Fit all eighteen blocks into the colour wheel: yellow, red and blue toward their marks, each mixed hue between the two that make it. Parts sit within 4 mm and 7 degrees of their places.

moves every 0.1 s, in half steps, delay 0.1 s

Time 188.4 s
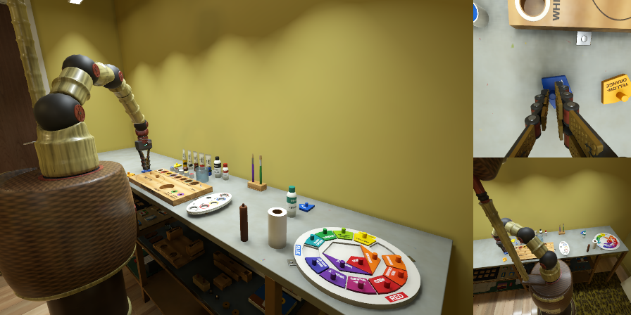C514 R351603622500600500434500425010e359470536

R504482498
R506462496500502502500
R515434485500508502500
R530412468500518500500
R553400445500532500500
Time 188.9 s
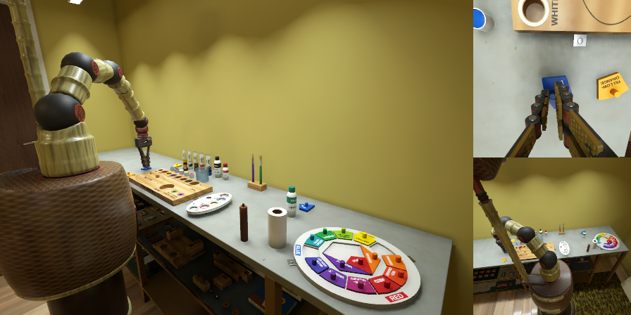C514 R352596621500600500433500426009e360464533

R571400423498544500500
R587408408498554500500
R594422402496560500500
R596450400496560500500
R596476400496560500500
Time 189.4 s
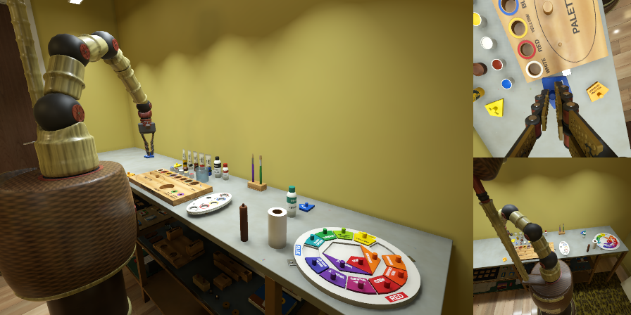C514 R369572601500600501409500458009e368439515

R596494398496562498500
R596500398498562498500
R596502396498562500500
R596500396498560500500
R596500396498560500500
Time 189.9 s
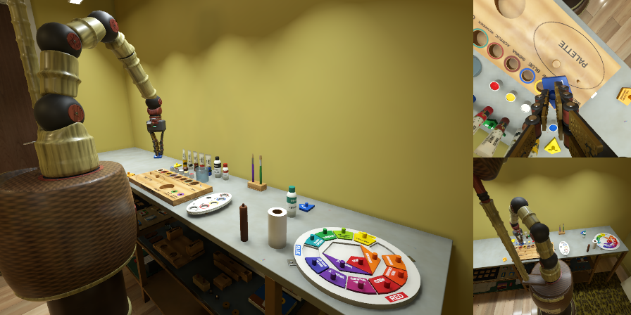C514 R392569576500600501400499510009e379428499

R596502398498560498500
R596502398498562498500
R596502398498562498500
R596502398498562500500
R596502398498560500500
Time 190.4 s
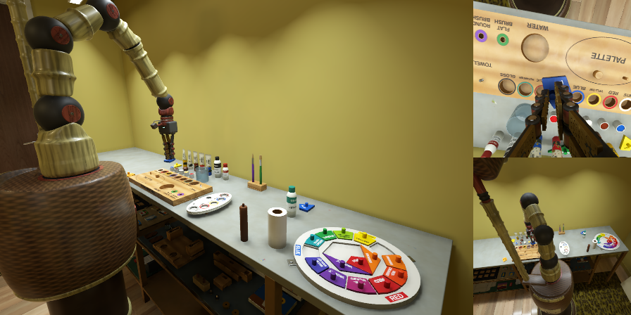C514 R416569549500600501420499559009e388422484

R596502398498560500500
R596502396496562498500
R596502398496562498500
R596502398496560498500
R596504398498560498500
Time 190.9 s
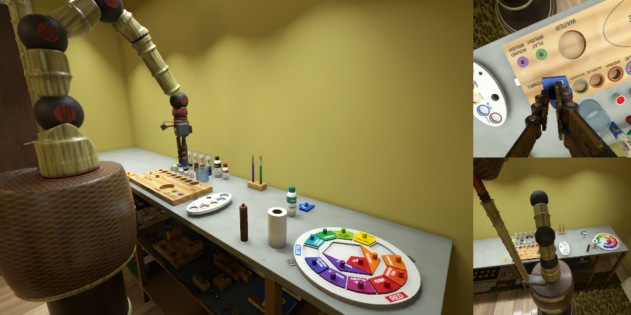C514 R436569526499600501457499590009e397420472

R598502398498562498500
R598502398498562500500
R598502400498560500500
R596504398496560498500
R596504398496562498500
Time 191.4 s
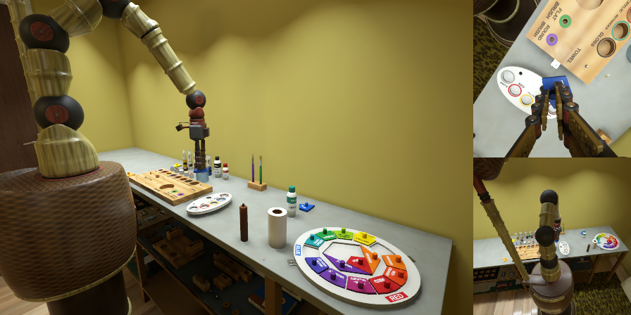C514 R462569497499600501514499599009e408421462

R596504398498562498500e534514470
R598504398498560500500
R598504398498560500500
R598502398496562498500
R596504398496562498500
